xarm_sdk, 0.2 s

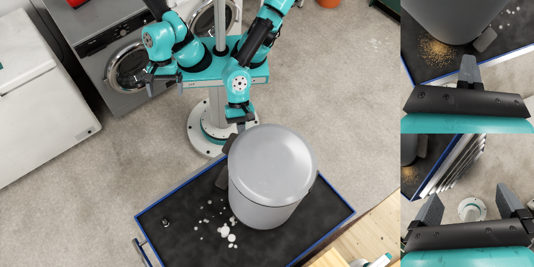R 517 -210 294, 50 0 -87, -8 -100 -5, 94. L 645 45 197, 64 6 -77, 10 -99 1, 0. Camera 1173 -33 1227, -46 -6 -89, 2 100 -7
right.set_servo_cartesian([516.7, -210.0, 294.5, -176.8, -29.8, -5.9])
right.set_gripper_position(850)
left.set_servo_cartesian([644.6, 45.4, 196.8, 179.1, -39.8, 6.4])
left.set_gripper_position(0)

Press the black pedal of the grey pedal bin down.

right.set_servo_cartesian([516.6, -210.1, 294.4, -176.8, -29.8, -5.9])
left.set_servo_cartesian([675.1, 12.6, 171.3, 184.7, -43.1, -0.3])
